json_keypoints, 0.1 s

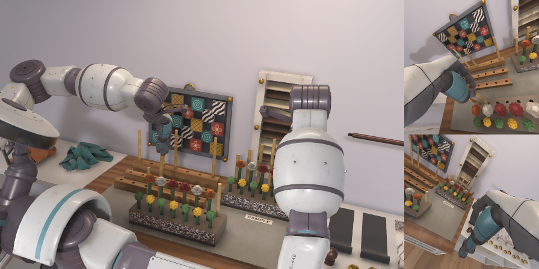R 488 -627 370, 0 0 -100, 100 0 0, 119, tips 21 -14 152, 30 130 154, 6 130 155. L 639 -166 268, -3 -3 -100, -94 -33 3, 0, tips 23 -51 151, 30 -69 152, 5 -70 149. Base. Camera -539 -725 860, 87 31 -38, 36 -93 5
{"right": {"points": [487.8, -626.8, 490.3, 418.3, -626.8, 370.3, 557.3, -626.8, 370.3], "thumb": [21.3, -13.6, 151.9], "index": [29.9, 129.6, 153.6], "middle": [5.7, 130.3, 154.5]}, "left": {"points": [641.8, -162.4, 388.2, 629.3, -169.5, 268.6, 648.2, -162.8, 267.9], "thumb": [23.3, -50.6, 151.1], "index": [30.3, -69.3, 151.8], "middle": [5.5, -69.9, 149.2]}, "base": [0.0, 0.0, 0.000]}

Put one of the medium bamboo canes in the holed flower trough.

{"right": {"points": [488.1, -627.1, 490.1, 418.5, -627.1, 370.2, 557.5, -627.1, 370.1]}, "left": {"points": [641.9, -163.3, 378.2, 629.5, -170.5, 258.6, 648.3, -163.8, 257.9], "thumb": [23.1, -55.6, 149.7], "index": [30.5, -67.2, 150.6], "middle": [6.1, -67.7, 148.3]}, "base": [0.1, 0.1, 0.000]}
